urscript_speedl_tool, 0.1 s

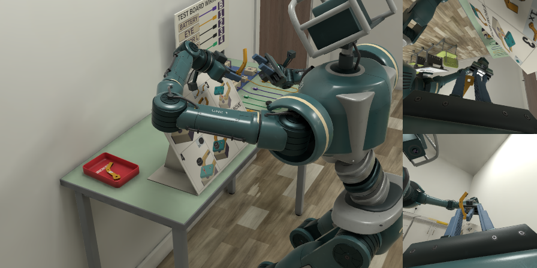R 171 710 1682, -52 -59 -62, -41 -46 79, 34. L 85 718 1593, 71 56 43, -40 -19 90, 21. Base. Camera 999, -2 50 86, 100 3 0

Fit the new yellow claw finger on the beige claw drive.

speedl(in_tool([0.008, -0.008, 0.011, 0.03, 0.08, -0.03]), a=5) # right
rq_move(177) # right
speedl(in_tool([-0.080, 0.086, 0.109, -0.14, -0.31, -0.26]), a=5) # left
rq_move(255) # left
set_base([0.000, 0.000, 0.00])
